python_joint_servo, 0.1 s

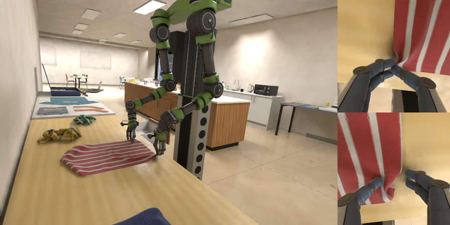R joints 5 -21 87 41 -71 70, 292 -174 818, 5 -3 -100, -4 -100 2, 45, tips 0 -31 145, 12 30 147, -12 31 147. L joints -1 -28 95 42 -68 75, 251 152 837, 5 3 -100, 3 -100 -3, 0, tips 0 3 140, 12 -6 144, -12 -6 144. Torso joints 837. Base. Camera 784 1032 1309, -54 -81 -21, -84 54 7
right.servo_j([0.094, -0.367, 1.519, 0.724, -1.240, 1.221])
right.gripper.move(0.045)
right.move_thumb(0.000, -0.031, 0.145)
right.move_index(0.012, 0.030, 0.147)
right.move_middle(-0.012, 0.031, 0.147)
left.servo_j([-0.026, -0.488, 1.658, 0.730, -1.190, 1.315])
left.gripper.move(0.000)
left.move_thumb(0.000, 0.003, 0.140)
left.move_index(0.012, -0.006, 0.144)
left.move_middle(-0.012, -0.006, 0.144)
torso.move(0.837)
base.move(0.000, 0.000, 0.000)

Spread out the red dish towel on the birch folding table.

right.servo_j([0.092, -0.363, 1.509, 0.722, -1.233, 1.220])
right.gripper.move(0.046)
right.move_thumb(0.000, -0.033, 0.146)
left.servo_j([-0.026, -0.488, 1.658, 0.730, -1.191, 1.317])
left.move_thumb(0.000, -0.013, 0.131)
left.move_index(0.012, 0.009, 0.137)
left.move_middle(-0.012, 0.009, 0.137)
